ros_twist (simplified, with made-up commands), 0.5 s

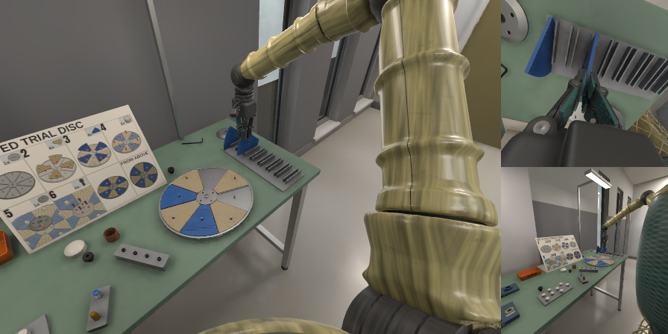R 801 -428 112, 0 0 -100, -98 -22 0, 6. Base. Head -31 41. Camera 123 -45 611, 65 -39 -65, -52 -86 0

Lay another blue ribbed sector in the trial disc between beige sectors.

twist: {linear: {x: -0.072, y: 0.046, z: 0.061}, angular: {x: -0.10, y: 0.08, z: 0.99}}
gripper: {position: 0.000}
cmd_vel: {linear: {x: 0.000, y: 0.000}, angular: {z: 0.000}}
head: {pan: 0.00, tilt: 0.00}
